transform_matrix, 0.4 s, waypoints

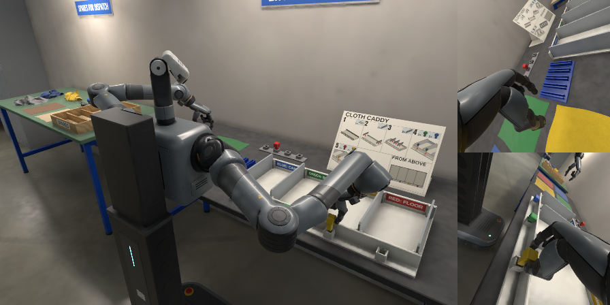R 285 -503 91, 1 1 -100, 23 97 1, 12, tips 17 26 123, 25 63 125, 6 45 64, -14 43 57. L 480 240 204, 1 0 -100, -71 71 0, 31, tips 17 -14 123, 26 -79 125, 6 -44 75, -13 -40 67. Base. Camera -557 -752 728, 70 57 -43, 61 -79 -4
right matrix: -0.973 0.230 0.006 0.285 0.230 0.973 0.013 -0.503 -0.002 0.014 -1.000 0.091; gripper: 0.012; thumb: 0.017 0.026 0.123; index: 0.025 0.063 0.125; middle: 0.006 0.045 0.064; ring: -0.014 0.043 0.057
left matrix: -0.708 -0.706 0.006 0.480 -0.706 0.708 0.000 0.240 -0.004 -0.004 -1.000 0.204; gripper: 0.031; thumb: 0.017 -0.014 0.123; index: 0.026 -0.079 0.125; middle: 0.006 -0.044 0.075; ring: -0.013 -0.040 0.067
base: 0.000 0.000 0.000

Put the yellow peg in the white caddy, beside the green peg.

right matrix: -0.973 0.230 0.006 0.285 0.230 0.973 0.013 -0.503 -0.003 0.014 -1.000 0.081; gripper: 0.000; thumb: 0.021 0.045 0.118; index: 0.023 0.045 0.118; middle: 0.006 0.044 0.064; ring: -0.013 0.043 0.057
left ring: -0.013 -0.040 0.066
